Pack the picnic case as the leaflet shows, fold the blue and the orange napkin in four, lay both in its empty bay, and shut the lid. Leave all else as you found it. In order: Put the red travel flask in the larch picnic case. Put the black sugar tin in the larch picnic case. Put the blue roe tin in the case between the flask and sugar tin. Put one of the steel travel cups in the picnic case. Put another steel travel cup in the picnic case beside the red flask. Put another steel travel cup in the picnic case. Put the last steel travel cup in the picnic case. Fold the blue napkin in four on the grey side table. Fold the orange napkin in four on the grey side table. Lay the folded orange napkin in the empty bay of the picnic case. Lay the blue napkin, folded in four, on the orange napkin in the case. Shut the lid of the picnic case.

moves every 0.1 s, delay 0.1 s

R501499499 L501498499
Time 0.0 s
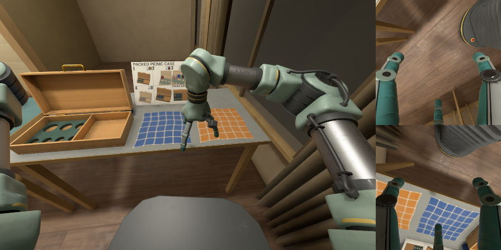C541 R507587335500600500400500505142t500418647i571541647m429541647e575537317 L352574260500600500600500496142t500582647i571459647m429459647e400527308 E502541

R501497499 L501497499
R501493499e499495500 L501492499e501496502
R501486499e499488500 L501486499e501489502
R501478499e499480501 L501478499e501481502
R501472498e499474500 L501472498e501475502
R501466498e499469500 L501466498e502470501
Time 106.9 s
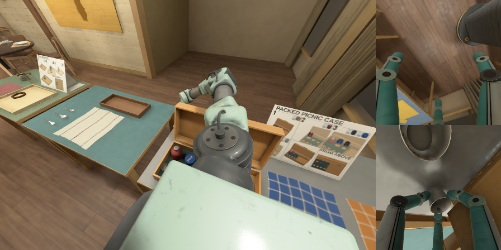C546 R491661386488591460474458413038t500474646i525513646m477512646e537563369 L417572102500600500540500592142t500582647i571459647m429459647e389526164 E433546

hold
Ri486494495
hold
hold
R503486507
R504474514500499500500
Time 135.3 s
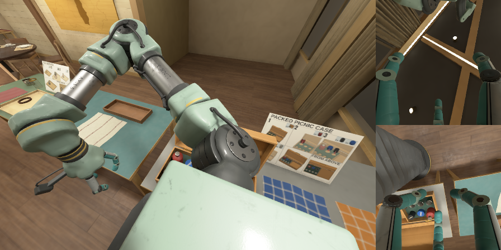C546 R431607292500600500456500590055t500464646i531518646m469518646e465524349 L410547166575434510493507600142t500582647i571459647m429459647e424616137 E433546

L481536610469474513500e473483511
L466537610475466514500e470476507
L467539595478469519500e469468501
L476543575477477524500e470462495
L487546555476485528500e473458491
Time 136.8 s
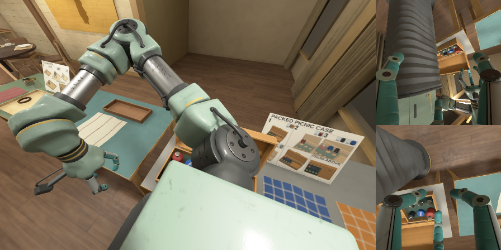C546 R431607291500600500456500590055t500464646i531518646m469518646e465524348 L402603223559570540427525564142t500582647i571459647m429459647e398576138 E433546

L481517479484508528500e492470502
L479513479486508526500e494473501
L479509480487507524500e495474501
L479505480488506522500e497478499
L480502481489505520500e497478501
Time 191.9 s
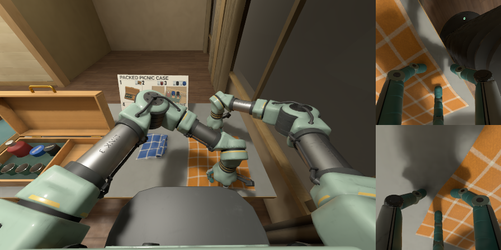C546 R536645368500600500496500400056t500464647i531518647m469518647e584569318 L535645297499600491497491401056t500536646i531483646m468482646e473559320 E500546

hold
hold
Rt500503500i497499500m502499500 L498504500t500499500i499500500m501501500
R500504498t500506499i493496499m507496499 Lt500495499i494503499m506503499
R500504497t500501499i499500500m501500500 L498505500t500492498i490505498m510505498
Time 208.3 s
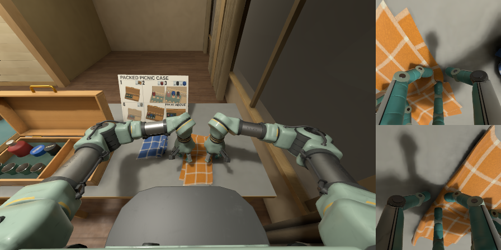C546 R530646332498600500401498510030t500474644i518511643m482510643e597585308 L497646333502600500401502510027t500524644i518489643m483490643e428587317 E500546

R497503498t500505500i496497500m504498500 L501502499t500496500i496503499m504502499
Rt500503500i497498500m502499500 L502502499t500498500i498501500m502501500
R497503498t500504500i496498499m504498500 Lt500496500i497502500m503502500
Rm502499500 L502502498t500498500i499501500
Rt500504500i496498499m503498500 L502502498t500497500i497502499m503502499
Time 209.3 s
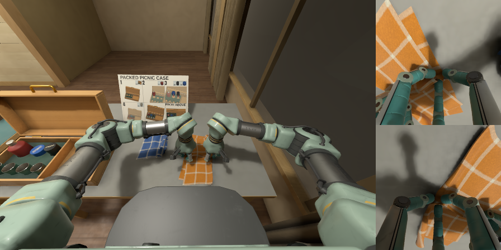C546 R529646332498600500401498510014t500483643i512507643m488507642e596585308 L498646333502600500401502510016t500518643i513493643m487493643e429586317 E500546

R497503498t500502500i497498499m502499499 L502502499
Rt500501501i499499500m501500501 L502502499t500497500i496502499m504501499
R497503498t500502500i497498499m502499500 L502502499i496502499
R497503498t500501501i499500500m501500501 L502502498
Rt500503500i497498499m503498499 L502502498t500498500i496502499m503500500
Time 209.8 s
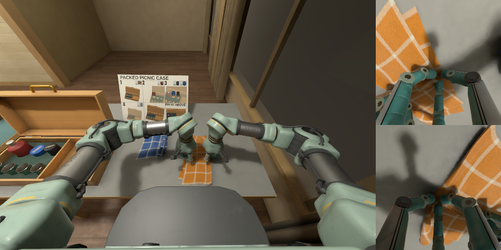C546 R528646332498600500401498510010t500485643i510506642m490506642e596585308 L499646333502600500401502510009t500514643i511494643m490496642e429586317 E500546

R497503498 L502502498
Ri497498499 L502502499t500498500m503501499
R497503498t500502500m503499499 L502502499t500497500i496502499
Ri497499499 L502502499m504501499
R498503499
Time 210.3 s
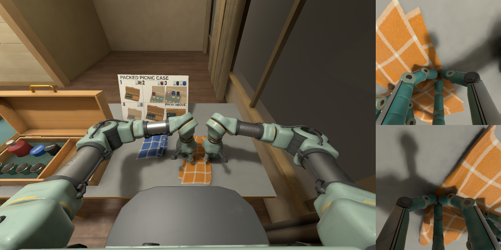C546 R528646332498600500401498510006t500487643i509505642m491505642e595585309 L499646333502600500401502510008t500514644i510495643m491496642e430586317 E500546

Rt500502500i497499499m503499499 L502503499t500497499i496502498
Lt500496499i495502498
Lm504501498
hold
Rt500502500
R499502499 L501502498
R499497498 L501496498
R499490498i496498499 L501490498m505502498
R499481497t500502500m504499499 L500481498
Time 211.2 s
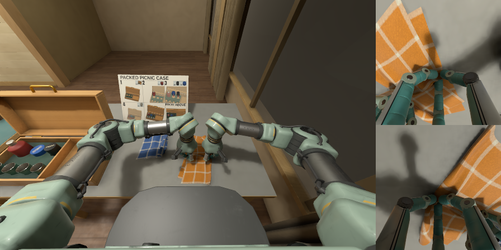C546 R527646332498600500401498510005t500487643i509504642m491504642e595585309 L500646333502600500401502510006t500512644i509496643m491496643e430586317 E500546

R498471495t500502500m504498499 L499471495t500497499i495501498
R495459487501499500500t500502500i496498499 L496459487500499500500
R492450478500498500500t500503499i496498498m505498498 L494449477500497500500
R490442471500496500500t500503499i495498498 L491442470500496500500i495501498m506503498
R488438467500496500500t500503499 L490438466499496500500
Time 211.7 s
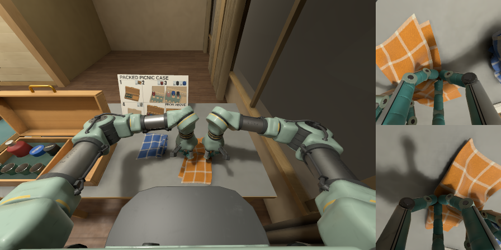C546 R526635329497600500400497509003t500489644i508503643m492504643e595579310 L499634330502600500400502509004t500511643i509497643m491495643e429579319 E500546

R488437465500496500500 L489438465499496500500t500497499
R488438465500496500500t500503499 L489439465499496500500
R490447469499496500500i494498497m506498497 L490447469i494501497
R492457475 L492457475500497500500m506503497
R495473484499498499500t500503499 L495473484t500497499
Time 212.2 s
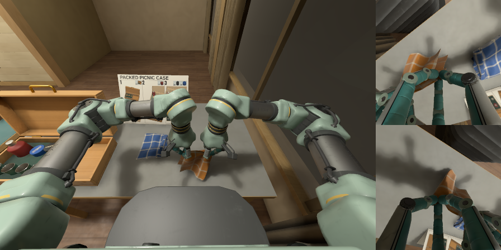C546 R522611316497600501400497504003t500490644i508504643m492504643e592566315 L495611317503600500400503504004t500510644i509497643m491495644e426566321 E500546

L498486492
hold
Rm506497497 Li493501497
Ri494497497
hold
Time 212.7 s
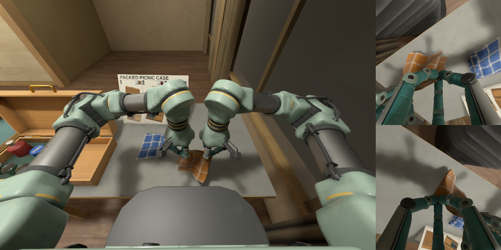C546 R521604312498600500400498502003t500490644i508504644m492504643e589562317 L494604313503600500400503502004t500510644i509497643m491495644e426562322 E500546

Lm507504497
Rt500504498
hold
Lt500496498
hold
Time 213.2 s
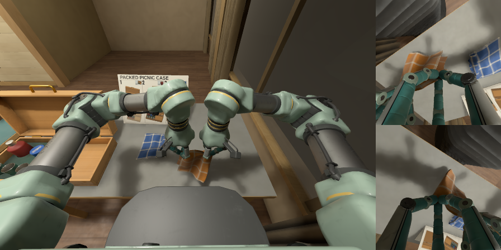C546 R521604312498600500400498502003t500490644i508504644m492504644e589562317 L494604313503600500400503502004t500510644i509498644m491496644e426562322 E500546

Li493501497
R500506506 L499506506
R500516516501500501500 L499516515
R501526527 L499527526
R501531534 L499532533
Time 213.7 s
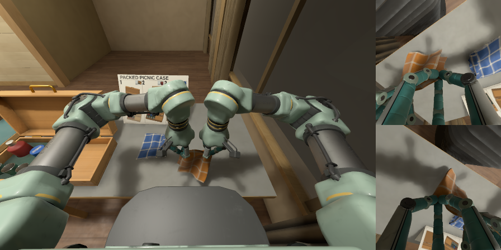C546 R521606314498600500400498502003t500490644i508504644m492504644e590563317 L494606315503600500400503502003t500510644i509498644m491495644e425563322 E500546

R501532538 L499533537
R501532539 L499532539500500500500
R501531540 L500531540
R501531540 L500531540
R500531539 L500532539
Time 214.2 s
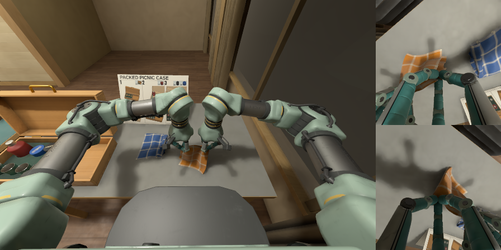C546 R521619329497600500400497502003t500490644i508504644m492504644e591569315 L494619329502600499400502502003t500510644i509498644m491495644e424570320 E500546

R500532539 L500532539
R500532539 L500532539
R501532539 L500531539
R501530540 L500530540
R501528541 L500529541
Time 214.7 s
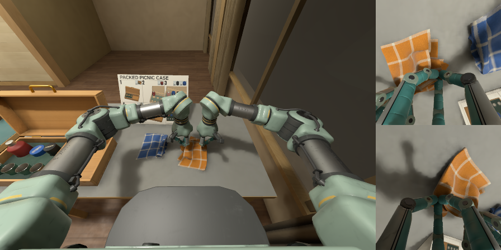C546 R521632345497600500400497502003t500490644i508504644m492504644e587575315 L495632345502600499400502502003t500510644i509498644m491495644e428575320 E500546

R500524540t500501499i497499498m503499498 L500525540t500499499i496500498m504502498
R500520536t500493501i505504501m495503501 L500520536t500507501i504495501m496497501
R500514526t500486503i513508503m488508503 L499514526t500514502i512490502m488493502
Rt500485503i515509503m486509503 L499507514t500515503i514490503m486492503
Lt500510502
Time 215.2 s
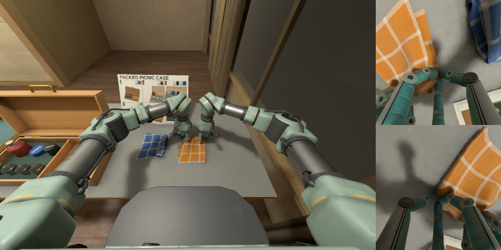C546 R522643361497600500400497502018t500481646i514508645m486508645e578579317 L495643361502600499400503502019t500519645i514492645m486492645e437579320 E500546

Rm493504501
hold
Ri502502500 L500498499t500501500i501499500m499499500
R500491499t500494500i506504500m495503500 L500491499t500506500i505497500m495497500
R500480499 L500480499
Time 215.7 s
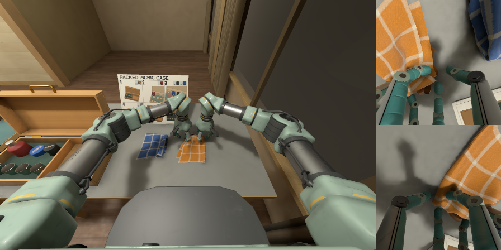C546 R522643362497600500400497502036t500474647i522513646m477513647e578579317 L495643362503600500400503502036t500526647i523487647m477487647e437579320 E500546

R500467499 L500467499
R500459499 L499459499
R499460499 L499459499i501499500
R499466499 L499466498
R499477499 L500477498
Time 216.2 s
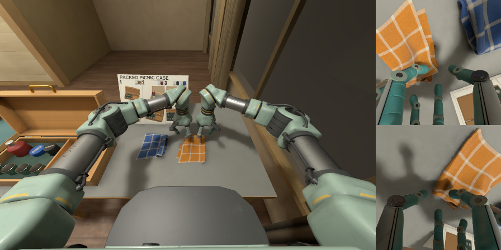C546 R522632362497600501400497502048t500468647i528516646m473516647e580572318 L495632362503600500400503502047t500531647i527485647m473485647e436572321 E500546

hold
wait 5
R500498498
hold
R501498498
hold
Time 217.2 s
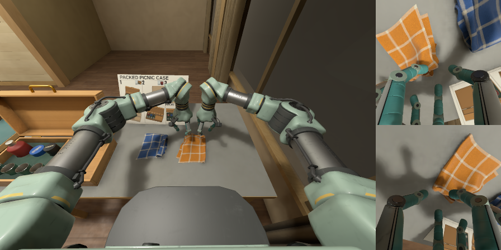C546 R522626362497600500400497502048t500468647i528516646m472516647e580568319 L495627362503600500400503502047t500531647i528484647m473485647e435568322 E500546

hold
hold
R503509498500499501500 L501509498500499499500
R507518497500498502500 L503520496500498498500
R509527497500498503500 L503529495500498497500
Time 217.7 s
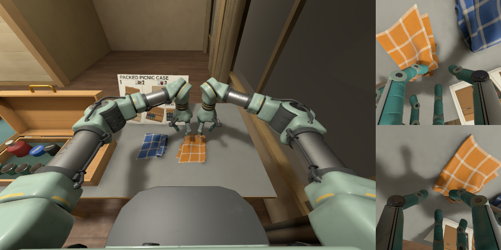C546 R523629362496600500400496501048t500468647i528516646m472516647e581570318 L495629362503600500400503501047t500531647i528484647m473485647e435570322 E500546

R509529497 L503531496500498497500
R506527498500499502500 L502528497
R503525498 L501525498
R501522498 L500522498
R500518498 L499518498
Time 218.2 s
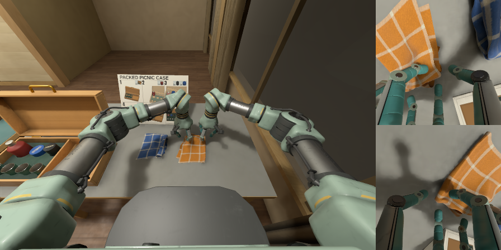C546 R525640361494600500400494500048t500468647i528516646m472516647e583577316 L496640361506600500400506499047t500531647i528484647m473485647e436578320 E500546

R499512498 L499512498
R499506499 L500506499
hold
hold
hold
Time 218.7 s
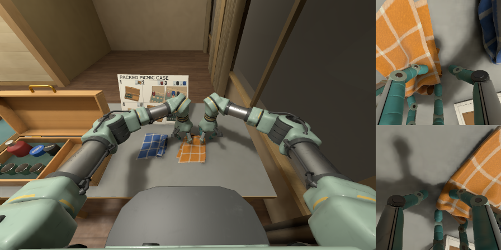C546 R525643361494600500400494500048t500468647i528516646m472516647e583579316 L496644361506600500400506500047t500531647i527484647m473485647e436580319 E500546

Rt500502500i498499500m502499500 Lt500498500i499501500m502501500
Rt500505499i496498499m504497499 L500499499t500497500i497502500m503502500
R498498499t500504500i498499500m503498500 Lt500496499i496502499m505503498
Rt500503499i497498499m503498499 L501499499t500496500i497501500m504502500
R498498499t500505498i494496498m506496498 Lt500497499i498501499m503501499
R498499499t500504500i497498500m504498500 L501499498t500495498i494503498m506503498
Ri498499501 L501499498t500497500i497502500m502501500
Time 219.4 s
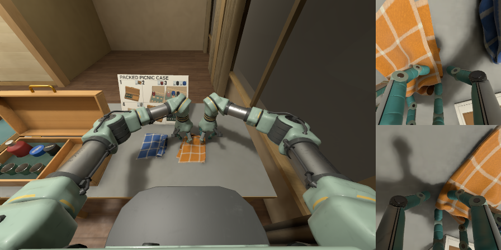C546 R524643361494600500400494500036t500474645i523513645m478513645e582579316 L497644361506600500400506500038t500526646i524486646m478487646e437581319 E500546

R498499499t500502501i499499501m502499501 Lt500497501m503502501
Ri497499501m502499501 L501499499t500498501i499501501
R498499499t500504500i496498500m503498500 L501499499t500496501i497502501m503502501
L502499499t500497500
R498499499t500502499i498499499m503499499 Lt500496500i497502501m503502500
